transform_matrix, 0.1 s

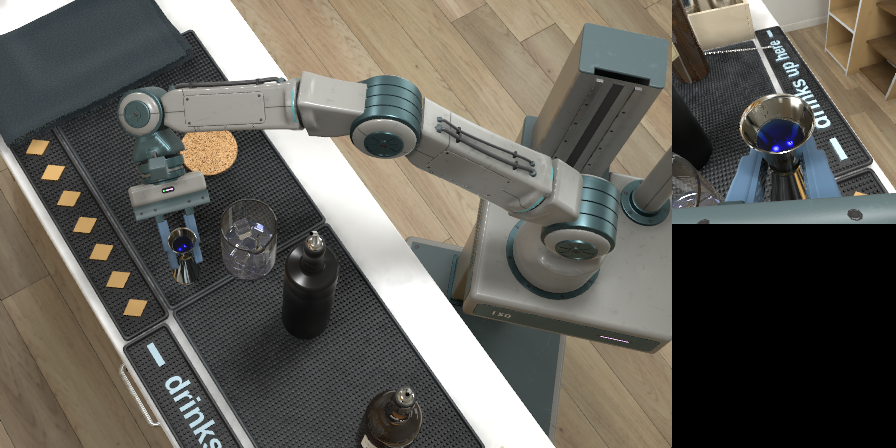R 272 -585 160, 75 42 -50, 49 -87 0, 25. Camera 793 -346 1571, -41 -2 -91, -20 98 7
matrix: 0.437 0.492 0.753 0.272 0.249 -0.870 0.425 -0.585 0.865 0.002 -0.502 0.160; gripper: 0.025

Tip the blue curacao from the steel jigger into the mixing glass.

matrix: 0.469 0.359 0.807 0.254 0.186 -0.933 0.307 -0.583 0.863 0.007 -0.504 0.170; gripper: 0.015
